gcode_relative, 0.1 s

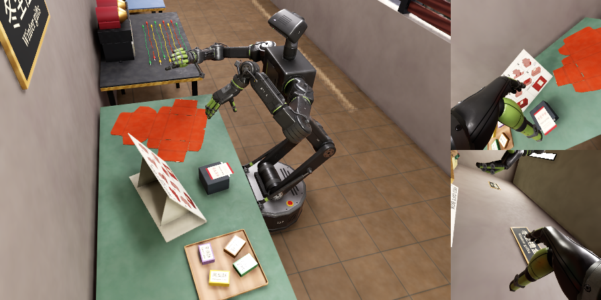R 602 -23 439, 93 37 -5, -25 72 65, 96, tips 15 -12 123, 21 106 124, 4 106 125, -13 107 122, -28 104 102. L 430 273 363, 0 0 -100, -100 0 0, 96, tips 15 12 123, 21 -106 124, 4 -106 125, -13 -107 122, -28 -104 102. Base. Camera 714 1368 1198, -20 -70 -68, -97 24 3

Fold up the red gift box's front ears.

T1 G91 G1 X7.2 Y-12.3 Z-23.8 A8.4 B12.3 C-0.6 S96.0
T2 G91 G1 X-0.1 Y-0.3 Z0.1
